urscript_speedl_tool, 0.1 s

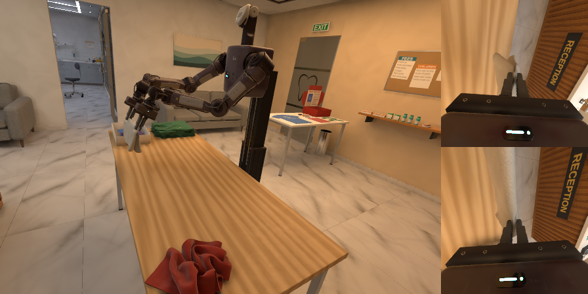R -517 361 1246, -37 89 -26, -73 -45 -52, 8. L -404 361 1086, -37 89 -26, -72 -45 -52, 8. Base. Camera 1423, 4 36 93, 99 -11 0

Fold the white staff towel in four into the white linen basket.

speedl(in_tool([-0.005, -0.003, -0.002, 0.00, 0.00, 0.00]), a=5) # right
rq_move(241) # right
speedl(in_tool([-0.005, -0.002, -0.003, 0.00, 0.00, 0.00]), a=5) # left
rq_move(243) # left
set_base([0.032, -0.156, -0.04])
